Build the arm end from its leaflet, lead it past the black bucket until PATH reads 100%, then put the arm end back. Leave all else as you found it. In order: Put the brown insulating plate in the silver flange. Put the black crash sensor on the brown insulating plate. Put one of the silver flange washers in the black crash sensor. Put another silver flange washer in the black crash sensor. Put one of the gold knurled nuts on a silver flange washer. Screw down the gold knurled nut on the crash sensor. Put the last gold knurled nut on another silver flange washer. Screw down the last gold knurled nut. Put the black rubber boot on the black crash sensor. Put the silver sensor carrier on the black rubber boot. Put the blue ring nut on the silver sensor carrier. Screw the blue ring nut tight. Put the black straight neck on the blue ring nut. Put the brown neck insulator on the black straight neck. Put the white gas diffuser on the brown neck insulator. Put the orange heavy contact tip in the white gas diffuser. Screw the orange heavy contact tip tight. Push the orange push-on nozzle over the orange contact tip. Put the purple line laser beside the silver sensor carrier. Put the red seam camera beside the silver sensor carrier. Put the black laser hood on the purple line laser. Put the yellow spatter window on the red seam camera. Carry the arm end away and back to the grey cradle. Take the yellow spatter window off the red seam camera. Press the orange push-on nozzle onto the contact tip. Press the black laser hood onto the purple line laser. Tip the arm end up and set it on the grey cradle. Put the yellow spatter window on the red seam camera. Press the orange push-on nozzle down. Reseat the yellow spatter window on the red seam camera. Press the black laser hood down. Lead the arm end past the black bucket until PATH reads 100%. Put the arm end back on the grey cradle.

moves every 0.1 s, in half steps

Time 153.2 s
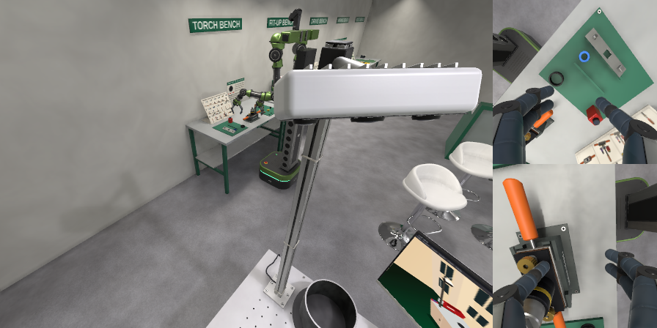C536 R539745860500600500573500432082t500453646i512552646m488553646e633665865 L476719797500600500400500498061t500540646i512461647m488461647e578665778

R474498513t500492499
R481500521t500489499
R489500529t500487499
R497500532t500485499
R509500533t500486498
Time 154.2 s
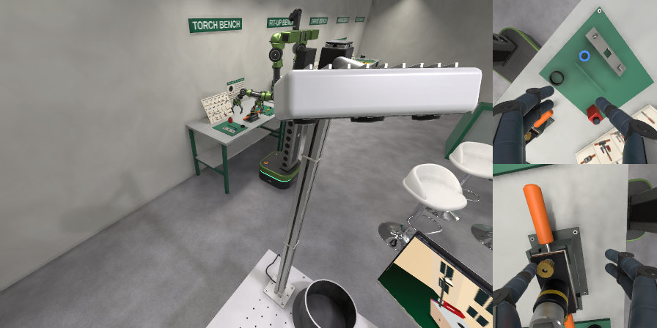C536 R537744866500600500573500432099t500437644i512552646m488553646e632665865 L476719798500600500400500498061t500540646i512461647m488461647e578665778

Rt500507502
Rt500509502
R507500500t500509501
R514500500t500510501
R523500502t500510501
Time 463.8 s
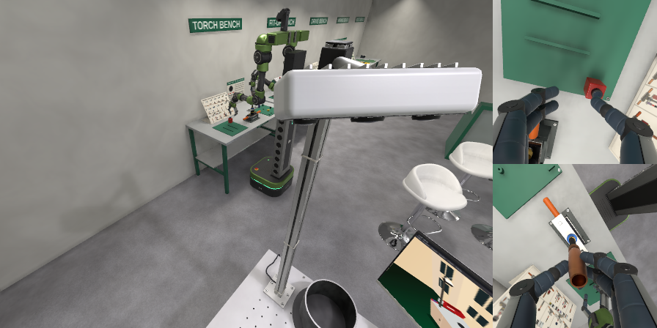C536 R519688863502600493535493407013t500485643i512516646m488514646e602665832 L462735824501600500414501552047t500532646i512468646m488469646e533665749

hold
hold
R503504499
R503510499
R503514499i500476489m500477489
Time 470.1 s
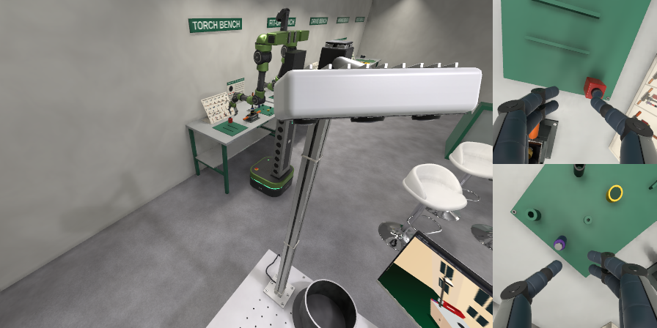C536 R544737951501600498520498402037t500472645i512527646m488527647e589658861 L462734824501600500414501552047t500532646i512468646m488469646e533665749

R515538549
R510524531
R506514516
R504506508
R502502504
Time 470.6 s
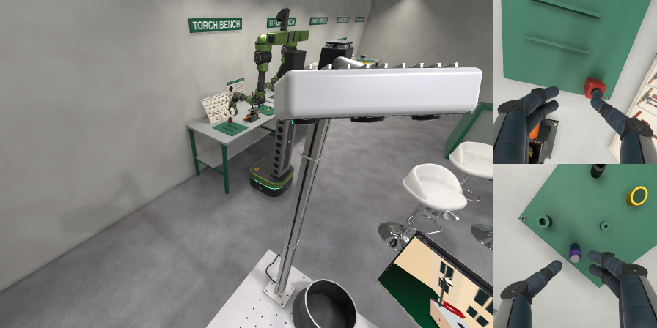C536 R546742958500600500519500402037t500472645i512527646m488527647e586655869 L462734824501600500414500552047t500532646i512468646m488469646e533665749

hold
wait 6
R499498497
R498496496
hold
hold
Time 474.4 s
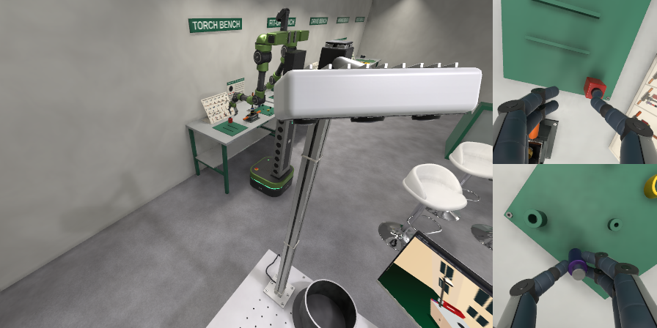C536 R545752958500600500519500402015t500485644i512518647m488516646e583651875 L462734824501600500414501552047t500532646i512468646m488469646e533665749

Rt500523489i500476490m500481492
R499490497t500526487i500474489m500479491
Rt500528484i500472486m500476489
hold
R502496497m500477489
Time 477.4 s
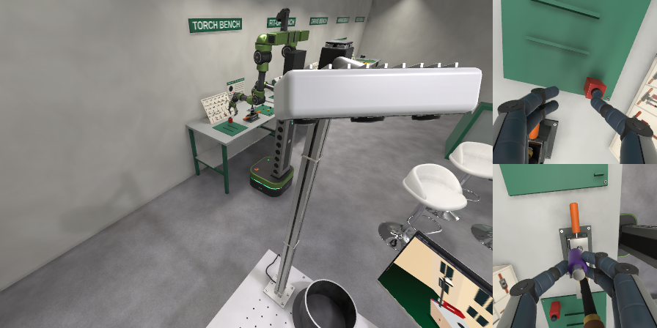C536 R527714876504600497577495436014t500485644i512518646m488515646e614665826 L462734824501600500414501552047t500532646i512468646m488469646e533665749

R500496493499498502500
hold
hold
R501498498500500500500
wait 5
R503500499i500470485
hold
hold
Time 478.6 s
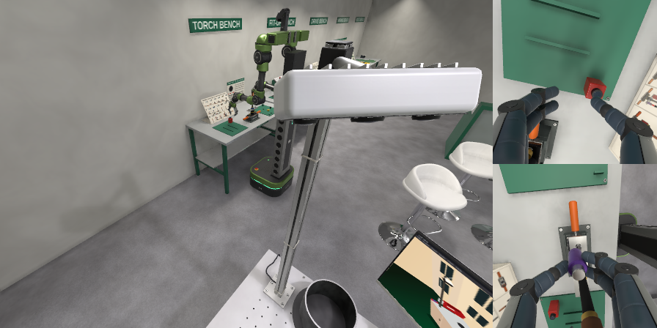C536 R526714875504600497577495437014t500485644i512518646m488515646e614665826 L462734824501600500414501552047t500532646i512468646m488469646e533665749

hold
R509510497499500497500
R515520496501500496500
R518528495
R515528496
R509526497501500498500
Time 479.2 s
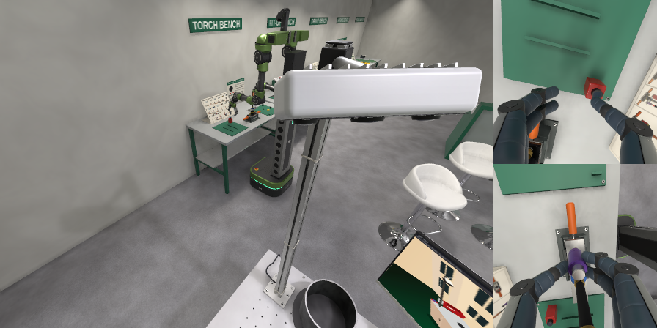C536 R528718875506600497577494437014t500485644i512518646m488515646e616665826 L462734824501600500414501552047t500532646i512468646m488469646e533665749

R504524498
R501522498
R501520498
R501518498
R503514499t500526487i500470484
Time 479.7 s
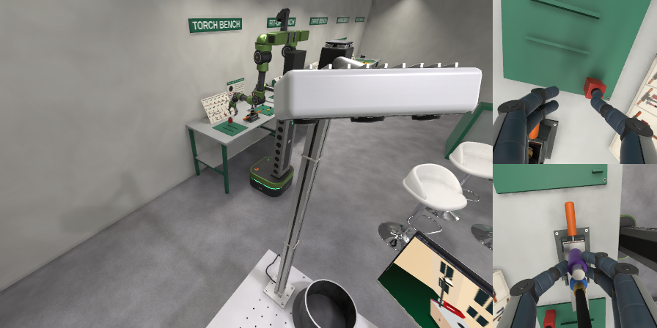C536 R529722875506600497577493437014t500485644i512518646m488515646e616665826 L462734824501600500414501552047t500532646i512468646m488469646e533665749

R503512499
R503510499
hold
hold
R503508499
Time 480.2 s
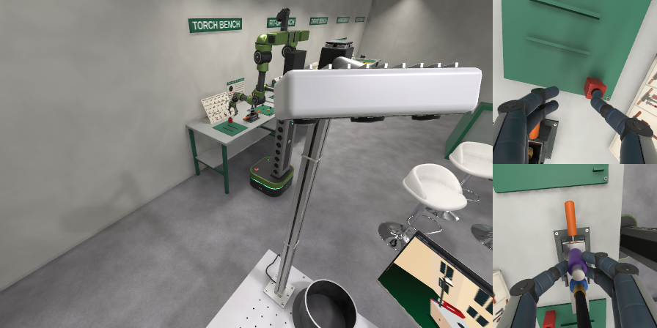C536 R529723875506600497577494437014t500485644i512518646m488515645e616665826 L462734823501600500414500552047t500532646i512468646m488469646e533665749

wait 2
R503504499
R503500499
R503498499
R503494499
hold
R503494499
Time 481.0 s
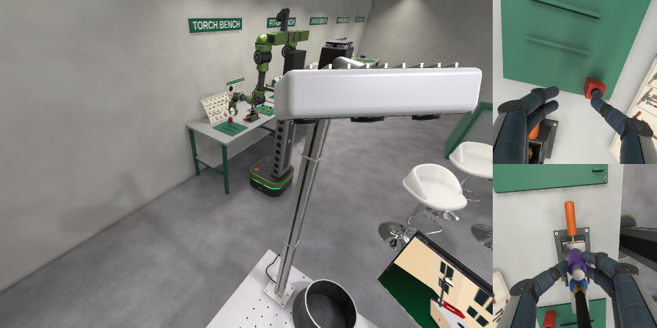C536 R529723875506600497577493437014t500485644i512517646m488515645e616665826 L462735824501600500414501552047t500532646i512468646m488469646e533665749

hold
hold
Rt500514495i500484494m500488496 L483512517500510500500
Rt500501500i500499500m500499500 L464526534502520501500t500503500i500498500m500497501
Rt500499500i500501500m500501500 L453534543501524503500
Rt500498500i500503500m500503500 L454532541501520503500i500498500
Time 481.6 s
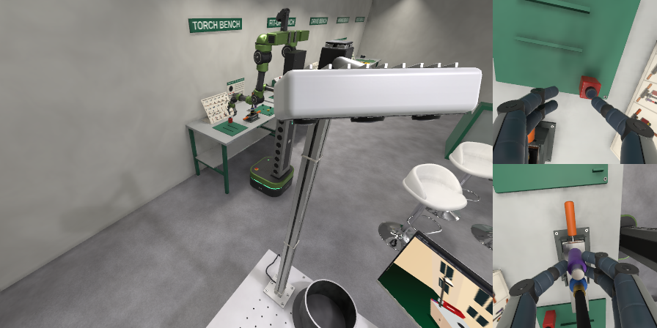C536 R529723875506600497577494437018t500483645i512519647m488516646e616665825 L459737827501600500418500558050t500534646i512467646m488467647e529665754

Rt500497499i500503499m500503499 L464524531501514503500m500499500
Rt500492500i500507500m500508500 L476516520502510501500
Rt500491500i500507500m500510500 L488510511
R504496501t500493501i500505500 L493504507
R514480515m500504500
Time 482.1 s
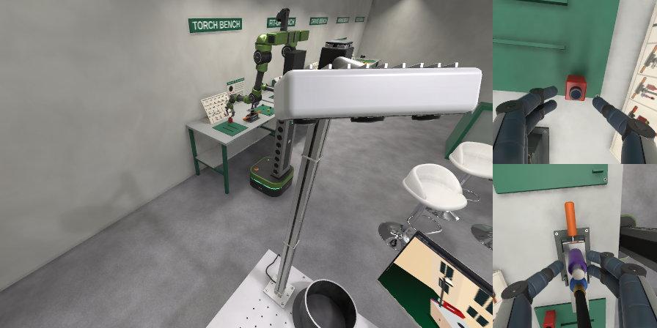C536 R529722875506600497577494437036t500474645i512526647m488527646e616665825 L453741832500600500423500563052t500535645i512467646m488466647e524663759

R528466534500504500500t500500501i500499500m500499500 L499500502500500500500
R549474563500520500500t500504499i500496499m500496499
R566494587501540503500t500501500i500499500m500498500
R579520604502558504500
R585538610505570503500
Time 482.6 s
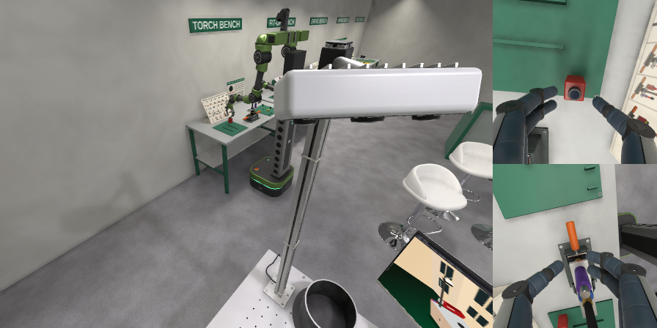C536 R537720887504600496567494426033t500475645i512525646m488525646e616665823 L453741832500600500423500563052t500535645i512467646m488466647e523663759

R586548611505576503500
R586552611508578503500t500499500 L501498498
R585554613508580503500
R585556613509578501500
R585554613506564502500
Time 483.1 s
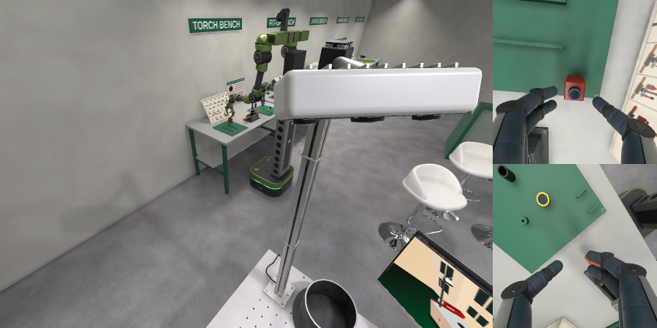C536 R553729908500600498522498403035t500473645i512525646m488526646e611665825 L453741832500600500423500563052t500535645i512467646m488466647e523663759

R585556613504546501500
R585554613504528501500
R585556613
R586554611
R585554610
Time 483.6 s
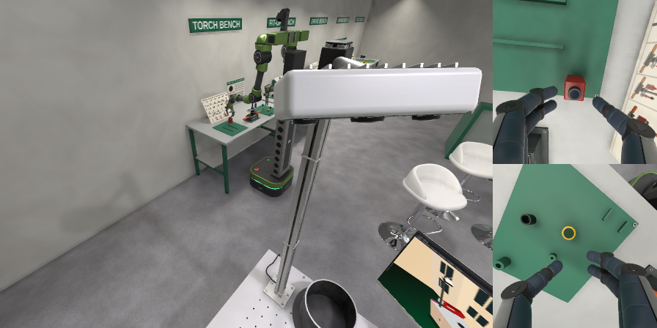C536 R569740929499600499501499400035t500473645i512525646m488526646e604665835 L453741832500600500423500563052t500535645i512467646m488466647e523663759

R583552609
R579550604
R570544592
R557536576
R539524549
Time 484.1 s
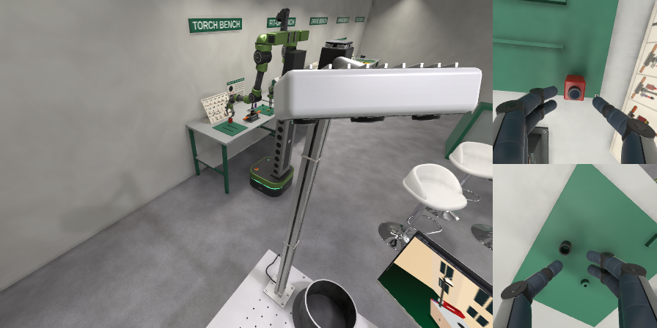C536 R583750948499600499501499400035t500473645i512525646m488526646e601663852 L453741832500600500423500563052t500535645i512467646m488466647e523663759

hold
R510502510501500498500
hold
hold
hold
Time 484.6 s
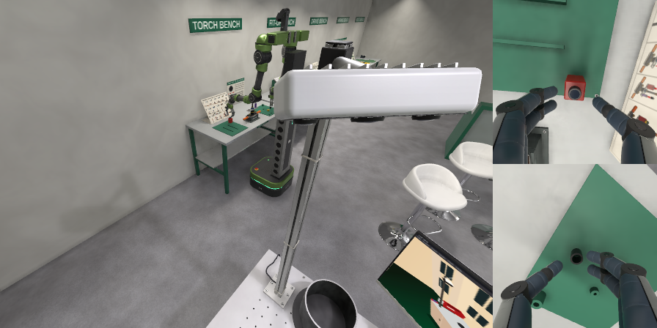C536 R586752952500600500501500400035t500473645i512525646m488526646e601662856 L453741832500600500423500563052t500535645i512467646m488466647e524663759

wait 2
R499498497
hold
R498498496
hold
R498498499
hold
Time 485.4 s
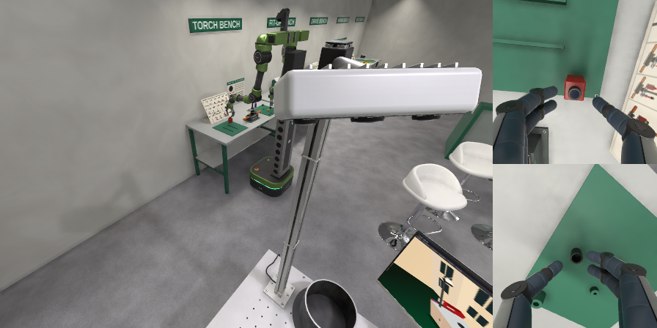C536 R586752952500600500501500400035t500473645i512525646m488526646e601662856 L453741832500600500423500563052t500535645i512467646m488466647e524663759

hold
hold
L501520498
L501540498
L501554498500502500500
L501556498
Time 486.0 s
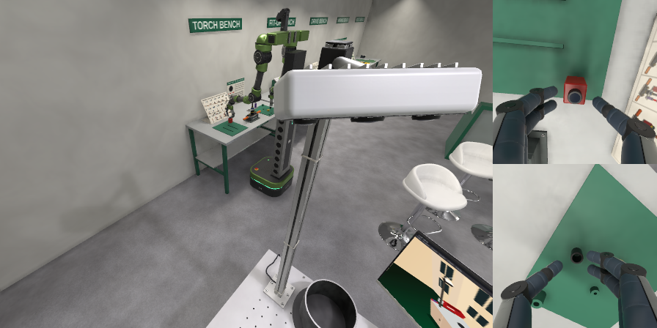C536 R586752952500600500501500400035t500473645i512525646m488526646e601662856 L453746832500600500423500563052t500535645i512467646m488466647e522663760

L501548498
L502540497500500500500
L501524496
hold
hold
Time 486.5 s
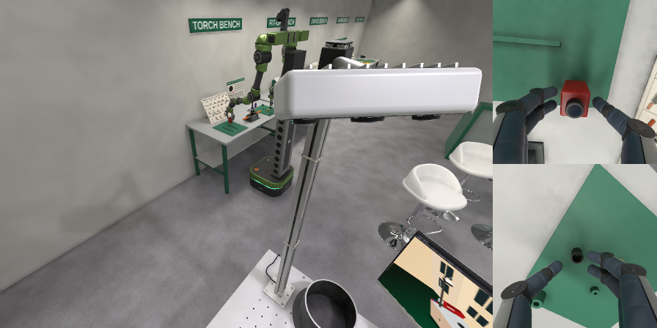C536 R586752952500600500501500400035t500473645i512525646m488526646e601662856 L453753832500600500423500564052t500535645i512467646m488466647e520662762

L501502498t500496500i500504500m500505500
L501500498t500488500i500512500m500512500
Lt500488500m500512500
Lt500496499i500503499m500504499
Lt500487495i500510497m500510497
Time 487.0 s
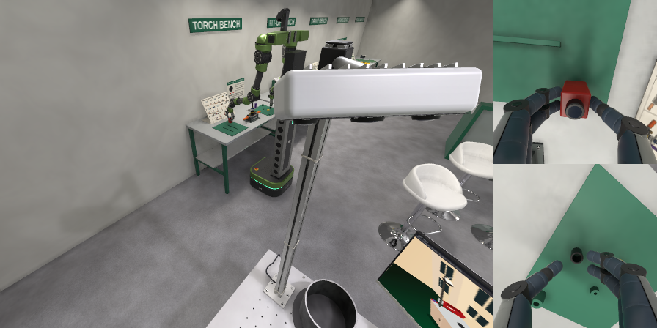C536 R586752952500600500501500400035t500473645i512525646m488526646e601662856 L453753832500600500423500564037t500528646i512474647m488474647e520662762

Lt500475489i500519493m500519493
Lt500468485i500525491m500525491
Lt500470487
Lt500470487i500527490m500527490
Lt500471487
L501496498
L501490498
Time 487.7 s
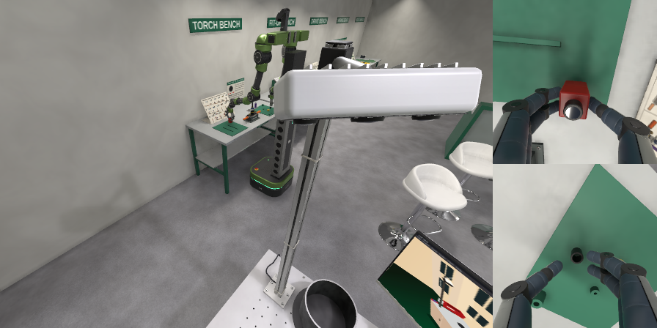C536 R586752952500600500501500400035t500473645i512525646m488526646e601662856 L453753832500600500423500564033t500525644i512474646m488474646e520662762

L501482498
L499472497
L499468497
L499472497
L501482498
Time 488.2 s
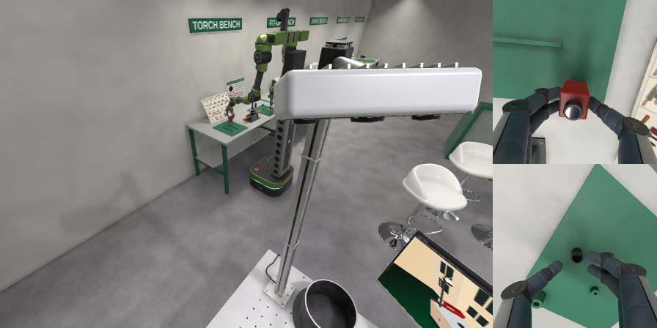C536 R586752952500600500501500400035t500473645i512525646m488526646e601662856 L453749832500600500423500564033t500525644i512474646m488474646e522663761

hold
hold
hold
L507464500
L517432504
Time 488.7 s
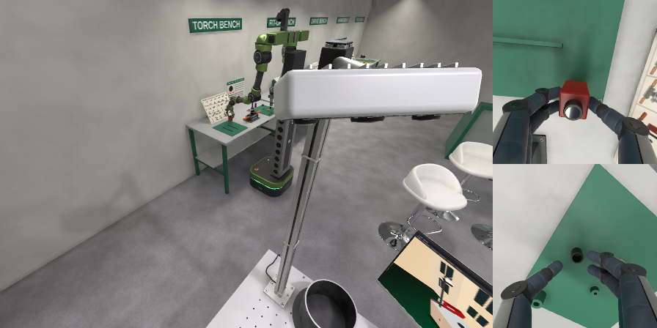C536 R586752952500600500501500400035t500473645i512525646m488526646e601662856 L454746832500600500423500564033t500525644i512474646m488474646e522663761

L546406515
L575400525
L604408536
L620416542
L630426544
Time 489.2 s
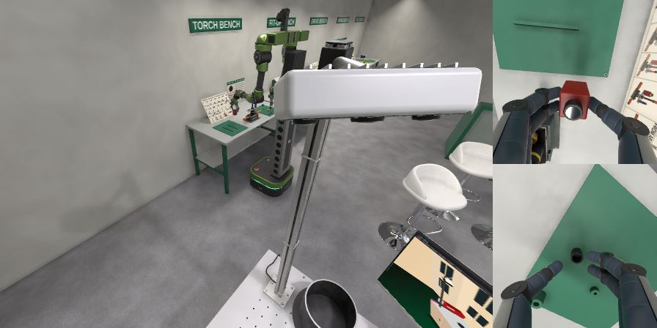C536 R586752952500600500501500400035t500473645i512525646m488526646e601662856 L469729838500600500423500564033t500525644i512474646m488474646e530664755

L635432547
L637436549
L637438549
L633440546
L628442543
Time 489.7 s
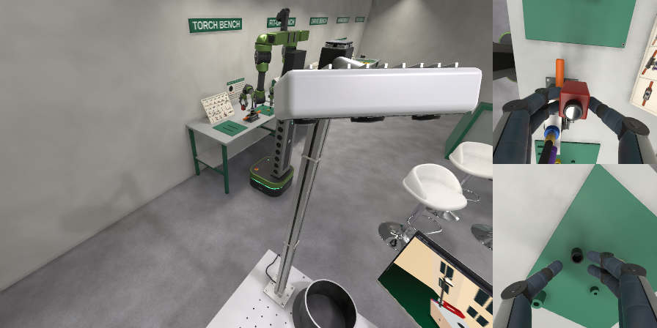C536 R586752952500600500501500400035t500473645i512525646m488526646e601662856 L495717847499600500423500564033t500525644i512474646m488474646e534665753

L609452536
L585462528
L558474518t500471488m500527489
L538482512
L523488506
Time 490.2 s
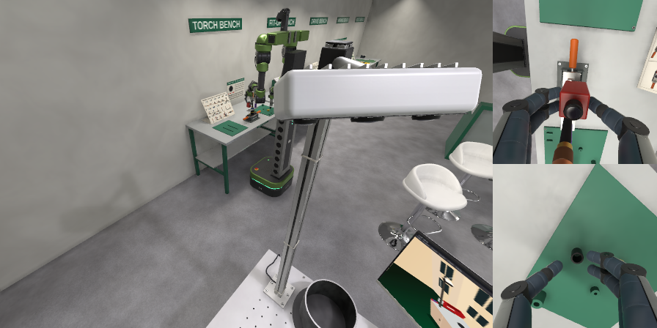C536 R586752952500600500501500400035t500473645i512525646m488526646e601662856 L509712852500600500423500564033t500525644i512474646m488474646e535665756

hold
L507494500
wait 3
L499498497
hold
hold
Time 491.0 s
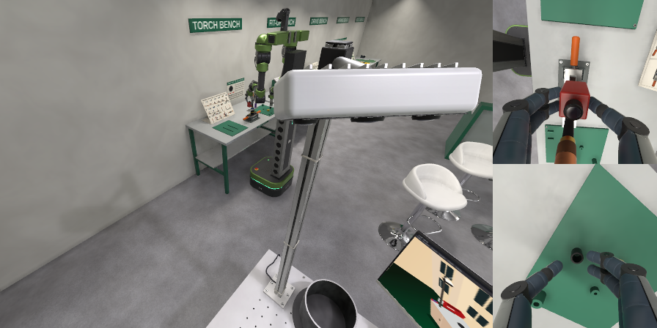C536 R586752952500600500501500400035t500473645i512525646m488526646e601662856 L510711853500600500423500564033t500525644i512474646m488474646e535665756

hold
L496514488496500499500
L494528481492500497500
L493536478492500497500
L495536482493500495500
L497530486497500498500
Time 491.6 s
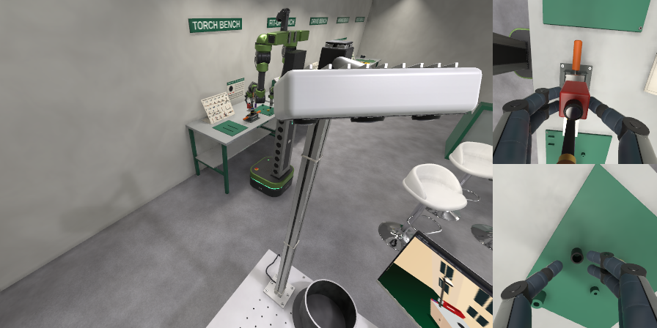C536 R586752952500600500501500400035t500473645i512525646m488526646e601662856 L509716851502600496423504564033t500525644i512474646m488474646e535665756

L498526492
L499522494
L499520497
L499518497
L501514498
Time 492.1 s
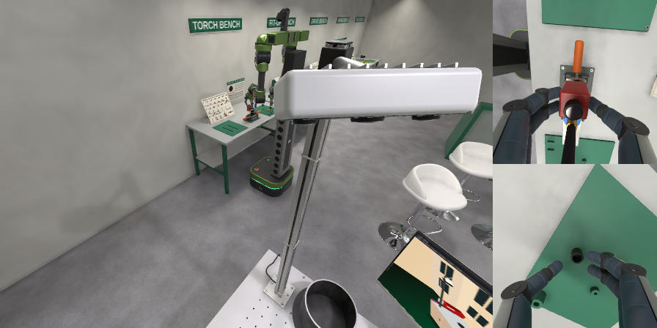C536 R586752952500600500501500400035t500473645i512525646m488526646e601662856 L509720850502600495423505564033t500525644i512474646m488474646e535665756

L501512498t500472489i500528489m500527489
L502512497
hold
hold
hold
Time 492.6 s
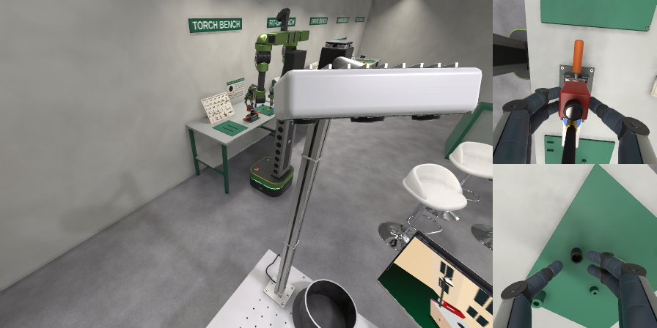C536 R586751952500600500501500400035t500473645i512525646m488526646e601662856 L509721850502600496423504564033t500525644i512474646m488474646e535665756

L501506498
L501502498
L501498498
L501494498
hold
hold
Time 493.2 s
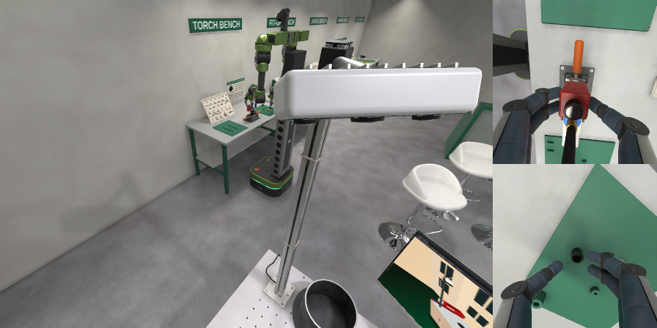C536 R586752952500600500501500400035t500473645i512525646m488526646e601662856 L509721850502600496423504564033t500525644i512474646m488474646e535665755

hold
R501518496 Lt500478493i500521493m500521493
R499538494 Lt500492498i500507498m500507498
R499548494 Lt500501500i500499500m500499500
R498546496t500504500i500496500m500497500 Lt500502500i500498500m500498500
